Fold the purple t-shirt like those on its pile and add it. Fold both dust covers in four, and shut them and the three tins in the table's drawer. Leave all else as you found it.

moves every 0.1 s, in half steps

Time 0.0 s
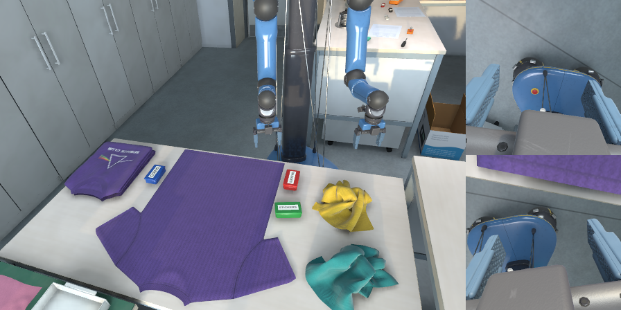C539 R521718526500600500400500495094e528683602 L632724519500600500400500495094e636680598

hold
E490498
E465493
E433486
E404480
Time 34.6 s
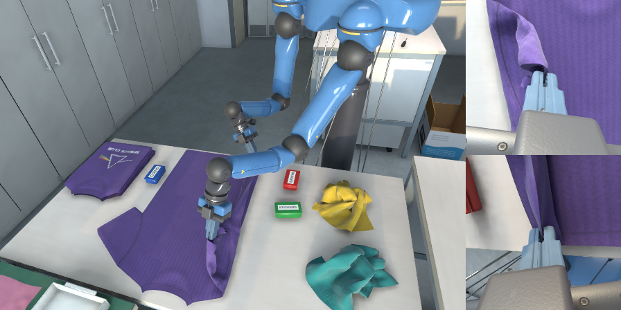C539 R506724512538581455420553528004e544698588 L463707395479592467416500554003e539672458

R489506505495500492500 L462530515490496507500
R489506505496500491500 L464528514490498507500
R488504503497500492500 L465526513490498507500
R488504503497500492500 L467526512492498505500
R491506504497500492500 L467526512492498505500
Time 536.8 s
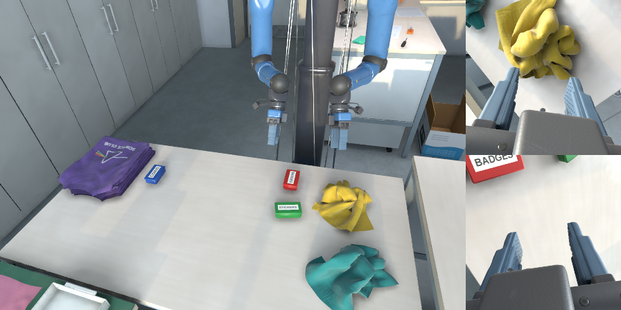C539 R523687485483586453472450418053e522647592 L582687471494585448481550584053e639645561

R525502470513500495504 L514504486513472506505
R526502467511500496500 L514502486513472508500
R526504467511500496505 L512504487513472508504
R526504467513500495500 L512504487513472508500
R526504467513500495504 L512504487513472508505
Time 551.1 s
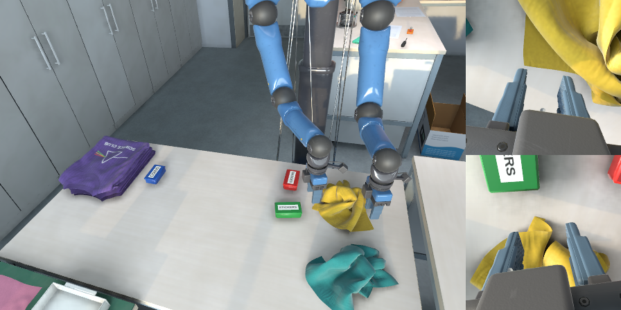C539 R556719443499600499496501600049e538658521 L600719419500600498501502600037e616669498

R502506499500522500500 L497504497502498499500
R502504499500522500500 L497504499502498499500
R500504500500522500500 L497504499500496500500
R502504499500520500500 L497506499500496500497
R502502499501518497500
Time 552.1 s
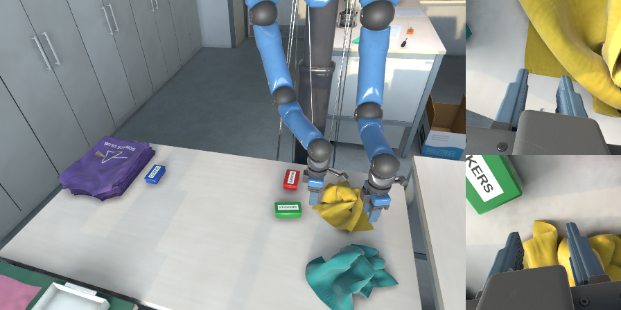C539 R556721442500600500531500595049e538657520 L599721418500600500497500600034e615668497

hold
R500500500500502500500 L500500500
hold
hold
R500504500500494500497 L500504500
R502508499500488500500 L500508500
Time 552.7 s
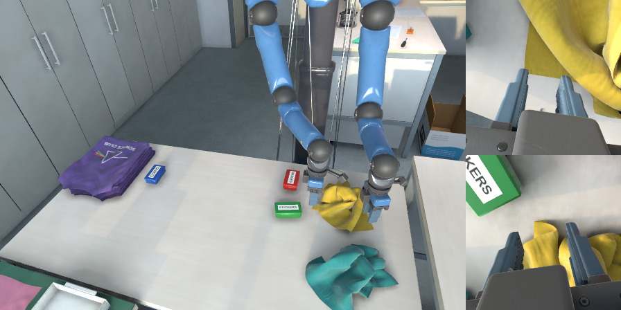C539 R556722442500600500531500595049e538656520 L599722418500600500497500600034e615668496

R501512497500484500500 L501512502501500502500
R499516496500480500500 L501516502
R499518496500478500500 L500518500
R501518497500478500500 L498518501
R501516497499478498500 L498518501
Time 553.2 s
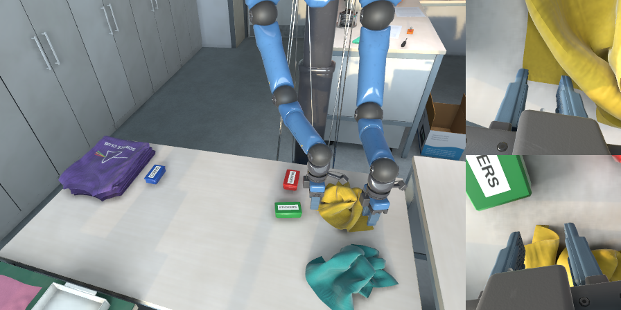C539 R556727441500600500513500599046e539654518 L599726418500600500497500600034e615668496

R499516496499480498500 L500516500
R499514496498482501497 L500512500
R499510498500486500500 L500510500
R500506500500492500500 L501506502
hold
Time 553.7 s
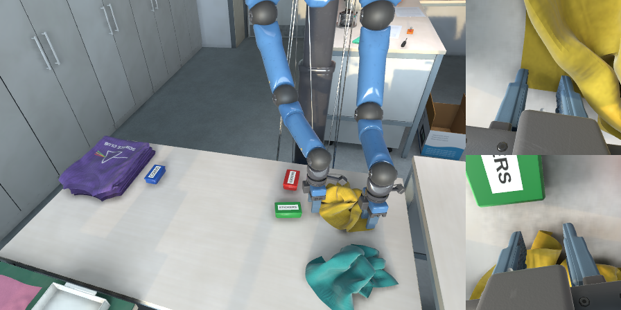C539 R556730441500600500498500600043e539653516 L599730418500600500497500600034e615668496

hold
hold
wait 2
L500500500
R501504502 L500504500
R501506502 L500506500
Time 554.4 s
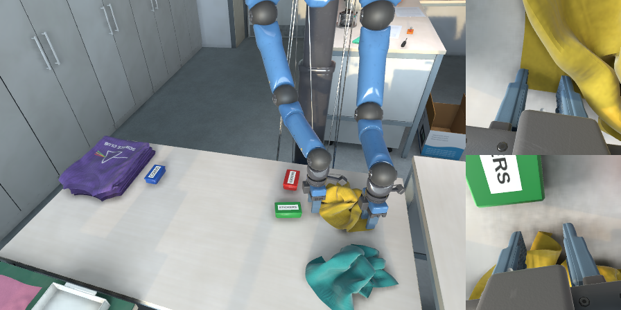C539 R556731441500600500498500600043e539653517 L599731418500600500497500600034e615668496

R500506500 L500506500
R499506498 L500504500
R500508500 L500504500
R500508500 L500504500
R500506500 L498504501
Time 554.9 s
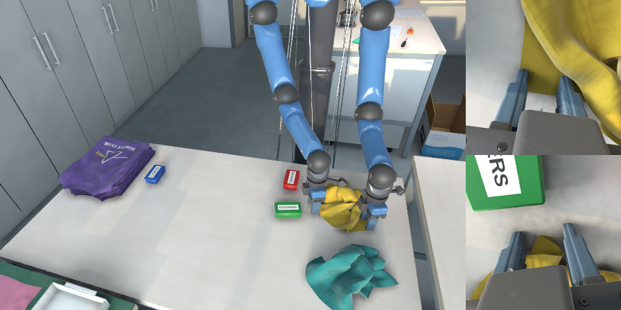C539 R556732441500600500498500600043e539652516 L599732418500600500497500600034e615668496

R500506500500500500493 L498506501500500500491
L500506500
hold
hold
L500508500502500499503
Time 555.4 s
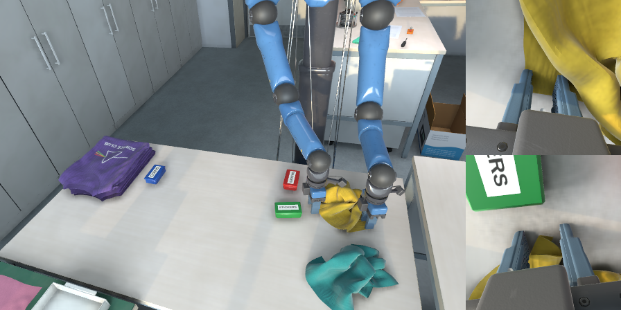C539 R556732441500600500498500600037e539651515 L599732418500600500497500600026e615667496

R500508500
R500508500500500500492 L501508502500500500496
L499506504
R500508500500500500490 L500506506501500502490
R500508500500500500490 L500508506
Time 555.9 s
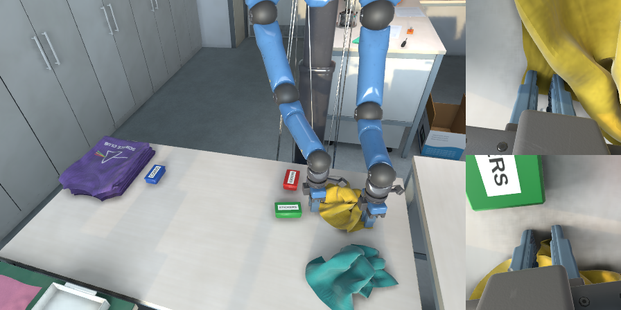C539 R556732441500600500498500600019e539651515 L599732419499600499497501600016e615668497

R500508500500500500493 L501508508502500499494
L501508508
R500508500500500500493 L501508508502500499495
R500508500500500500493 L501508508502500499495
L501508508
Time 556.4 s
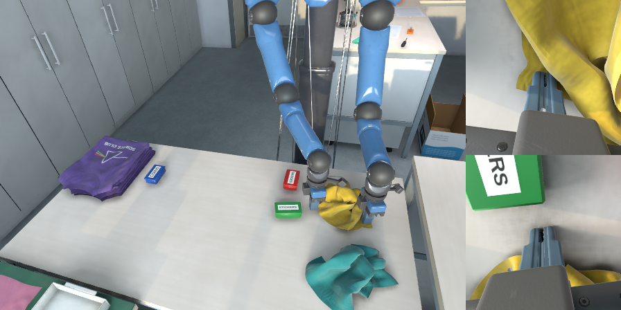C539 R556732441500600500498500600003e539651515 L599732420500600500497500600001e615669498

L501510508
L499510509
L500508511
hold
R500506500
L501510502
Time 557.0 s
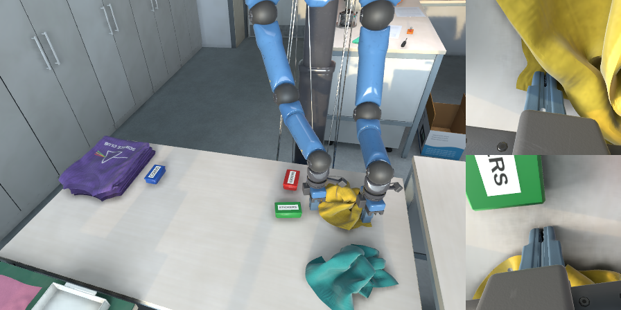C539 R556732441500600500498500600003e539651515 L599732422500600500497500600001e615670500

hold
R500508500
L501508504
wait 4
L500498500
L499496503502500499507
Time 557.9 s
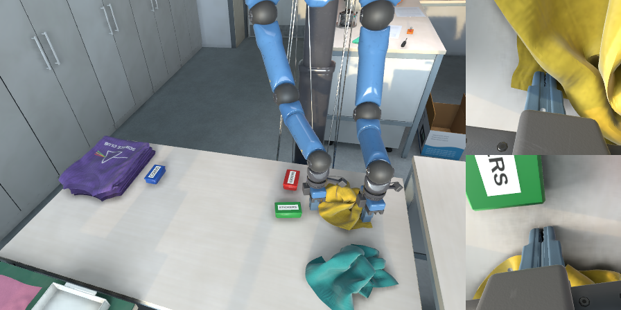C539 R556732441500600500498500600003e539651515 L599731422500600500497500600000e615670500

L498492501
L500490500500498500523
L500492500
L498496501500500500530
L499496503
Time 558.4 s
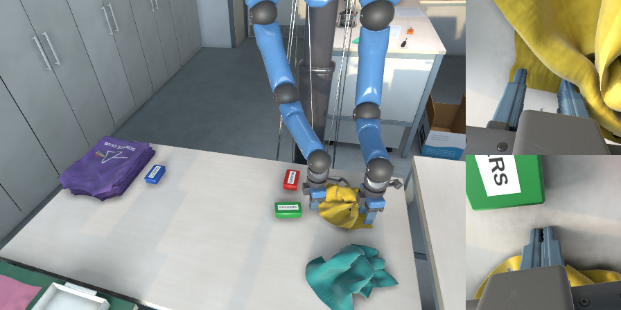C539 R556732441500600500498500600003e539651515 L598729423500600500496500600040e615670501

L499496503500500500511
hold
hold
L500504500
hold
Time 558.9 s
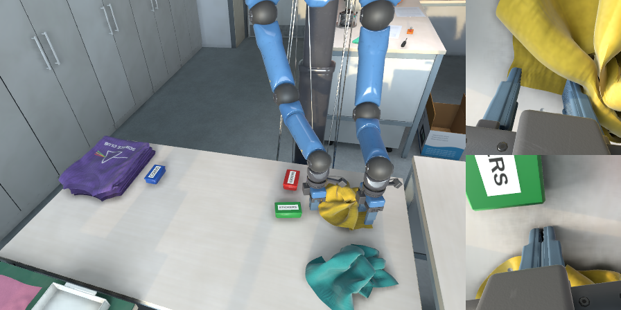C539 R556732441500600500498500600003e539651515 L598729423500600500496500600048e615671501

hold
L499504498
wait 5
L501502497
hold
hold
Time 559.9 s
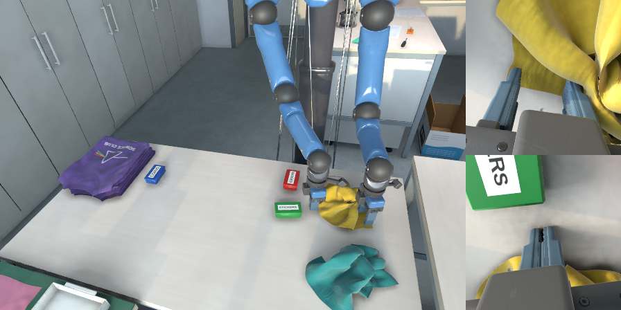C539 R556732441500600500498500600003e539651515 L598730423500600500496500600048e615671501

hold
L501504496
L502506493
L504506492503502501500
L502506493
L500504494500500500500
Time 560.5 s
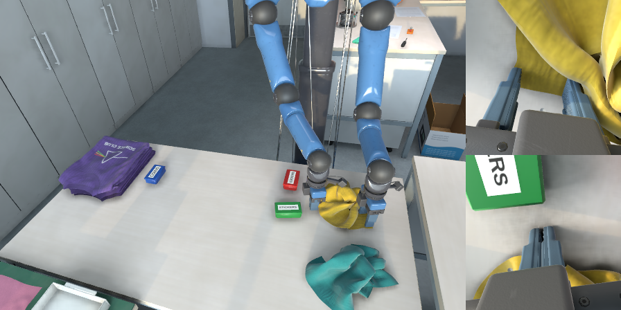C539 R556732441500600500498500600003e539651515 L599731422499600501497499600048e615670500

hold
hold
hold
L502506499
L502510499
L500512500
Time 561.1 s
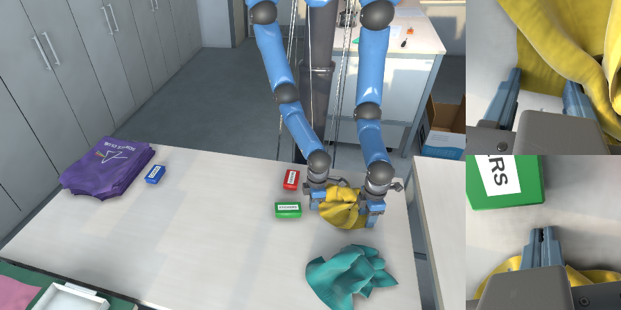C539 R556732441500600500498500600003e539651515 L599732422500600501497499600048e615670500

L499510498
L500512500
hold
L500510500
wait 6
L499510498502500499493
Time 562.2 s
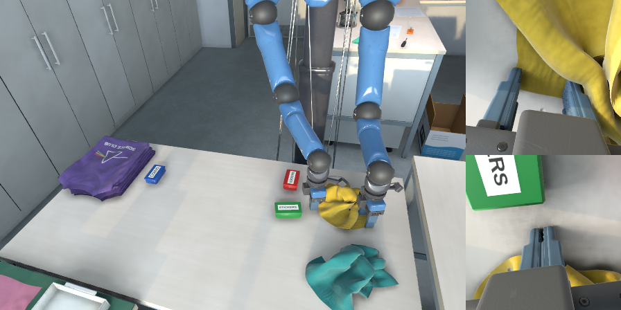C539 R556732441500600500498500600003e539651515 L599732422500600500497500600048e615670500

hold
hold
L500510500501500502504
hold
L501510502502500499500
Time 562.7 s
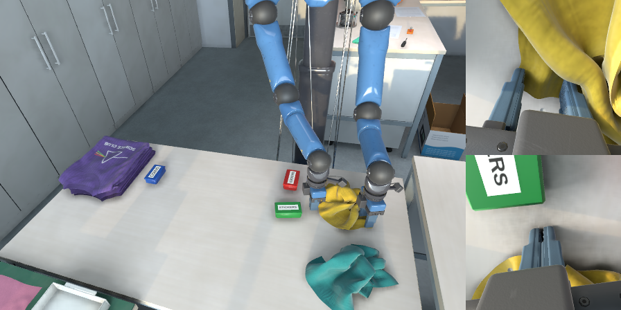C539 R556732441500600500498500600003e539651515 L599732422499600500497500600041e615670500

L501510502502500499496
hold
L501512502502500499495
hold
L501510502
hold
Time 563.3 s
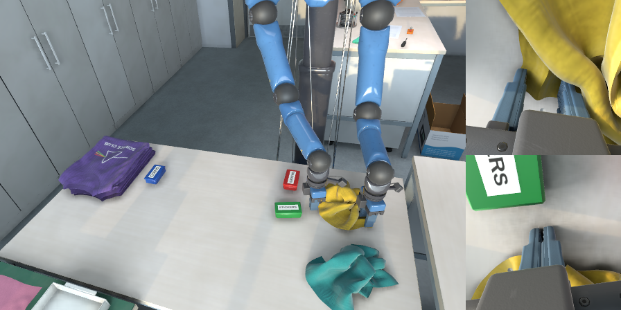C539 R556732441500600500498500600003e539651515 L599732422500600500497500600037e615670499

L501512502503500501495
hold
L501510502502500499494
hold
L501512502502500499496
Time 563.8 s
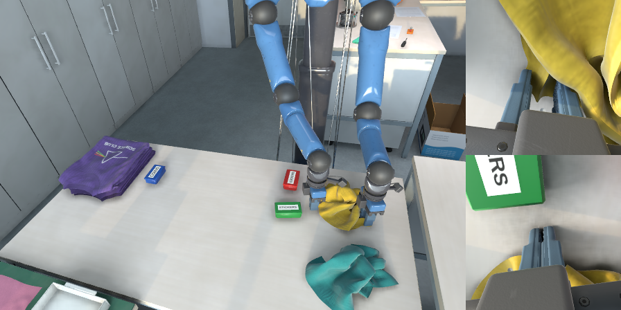C539 R556732441500600500498500600003e539651515 L599732422500600500497500600024e615669499

hold
L501512502500500500494
hold
L501512502503500501495
hold
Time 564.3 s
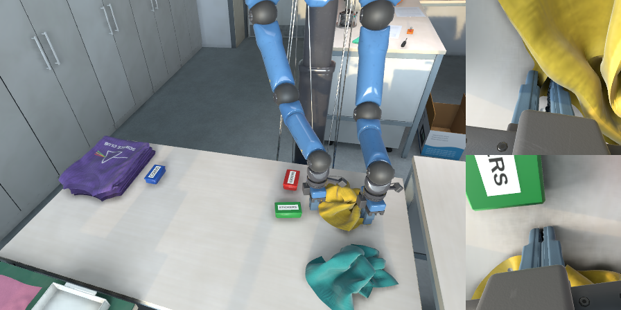C539 R556732441500600500498500600003e539651515 L599732422499600500497500600014e615670499

L501512502502500499493
L501512502502500499493
hold
hold
hold
hold
L501510502
hold
L501512502
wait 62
L501510502
R500506500
R500504500 L501506502
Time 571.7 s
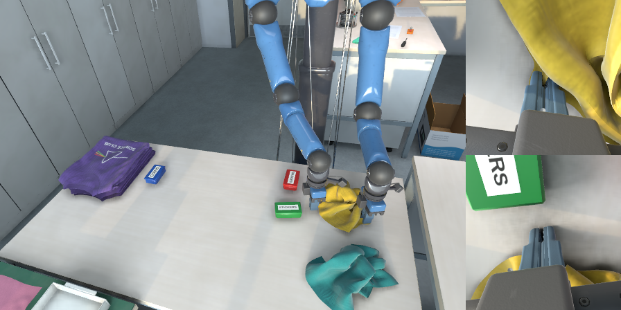C539 R556732441500600500498500600003e539651515 L599732422500600500497500600004e615669499

R500500500 L501504502
R500498500 L501502502500500500495
hold
hold
hold
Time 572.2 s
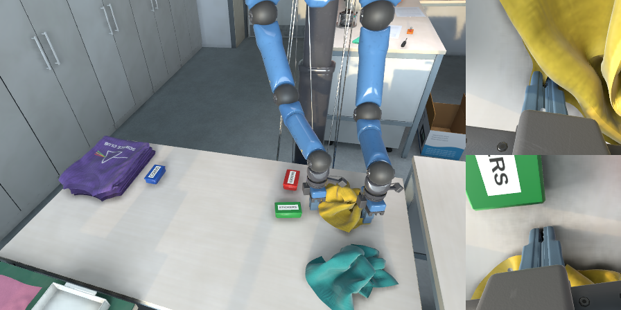C539 R556732441500600500498500600003e539652516 L599732422500600500497500600004e615670500

hold
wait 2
R500498500
hold
R500498500
R500498500
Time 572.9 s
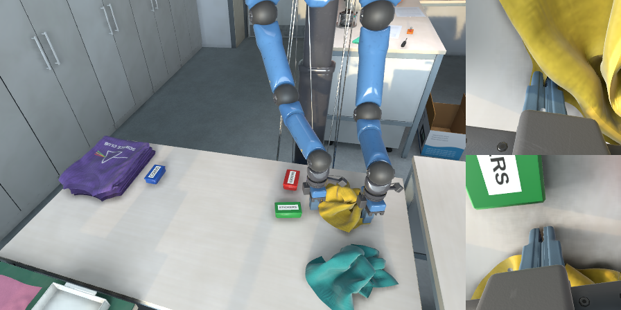C539 R556732441500600500498500600003e539652516 L599732422500600500497500600003e615670500

R500498500
hold
R500498500
hold
hold
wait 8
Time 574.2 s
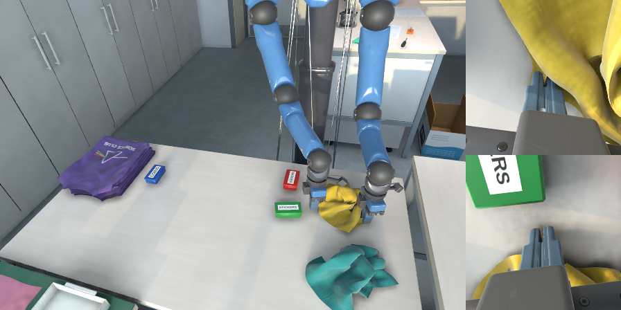C539 R556731441500600500498500600003e539652516 L599732422500600500497500600003e615670500

R501488502498496501500 L501492502500502500500
R501476502496492501500 L503482501498504501500
R499470503496488501500 L504476501496506499500
R499468504497488503500 L504472501496506499500
R501466504495486504500 L504470501496506499500
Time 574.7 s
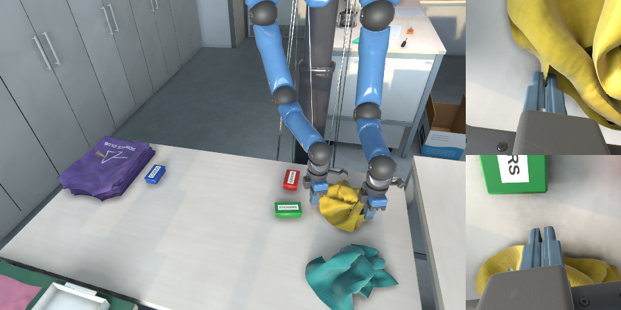C539 R556724441498600497489503599003e539656520 L600726422500600498501502600003e616671501

R501462504495484504500 L506470500494508500500
R501460504495484504500 L507468502494508500500
R503458503492484503500 L509464501494508500500
R503456501492482503500 L508462499494508500500
R501456504495480504500 L509462501494508500500
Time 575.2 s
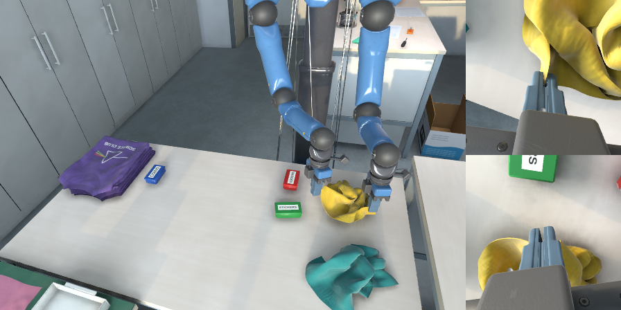C539 R557713442496599490472509596003e539661525 L602717422499600491509509599003e617672504

R501456504494480506500 L510460503494510500500
R501456504492480507500 L511458502494510500500
R502456506492480507500 L511458502494510500500
R504454505493480509500 L511456500492508501500
R504454505491480510500 L513456502489508504500
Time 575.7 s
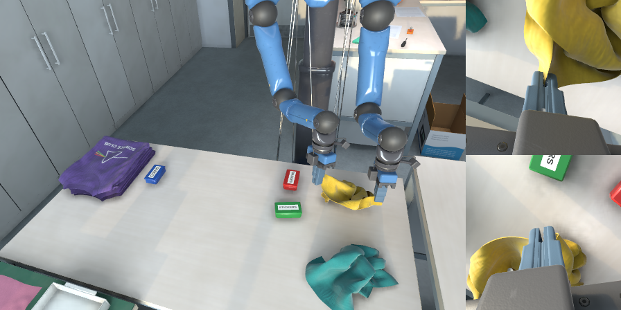C539 R558700443492598481453513587003e540663528 L605705422497599484517516597003e618673506

R504456505491480510500 L516456503489508504500
R502458506491478510500 L517456505488508502500
R505456507491478510500 L518454504486508503500
R505456507491478512500 L518454504486508503500
R504456505491478512500 L518454504488508502500
